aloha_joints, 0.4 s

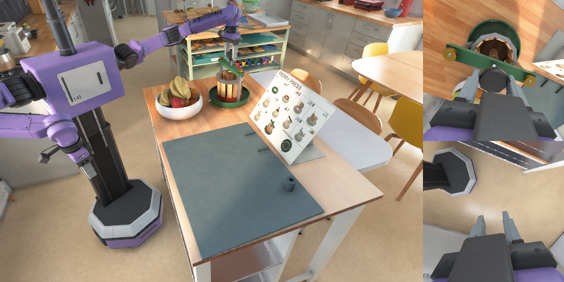R joints 119 59 57 119 -52 -87 -10, 440 -214 1034, 0 8 -100, 100 0 0, 38. L joints 157 81 39 53 -40 -138 96, 369 724 1187, 0 0 -100, 97 -24 0, 57. Torso joints 827. Base. Camera 1188 -368 1674, -51 58 -64, 75 66 -1
[2.745, 1.407, 0.682, 0.929, -0.700, -2.409, 1.682, 0.61, 2.082, 1.023, 1.000, 2.075, -0.913, -1.515, -0.181, 0.40, 0.827, 0.000, 0.000, 0.000]

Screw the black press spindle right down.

[2.611, 1.423, 0.854, 0.924, -0.719, -2.443, 0.716, 0.50, 2.080, 1.021, 1.001, 2.070, -0.912, -1.514, -0.184, 0.40, 0.827, 0.000, 0.000, 0.000]
